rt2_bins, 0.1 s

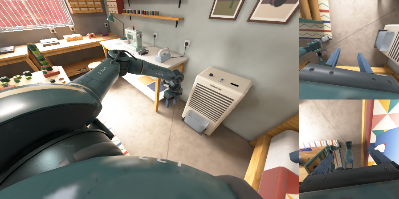R 356 -217 318, 0 0 -100, 0 -100 0, 110. L 542 235 76, 0 -1 -100, 94 -33 0, 54. Base. Head 39 44. Camera 93 51 564, 56 46 -69, 64 -77 0

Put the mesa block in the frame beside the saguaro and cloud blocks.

0 128 128 128 128 128 128 0 128 128 128 128 128 128 131 153 131 140 128 128
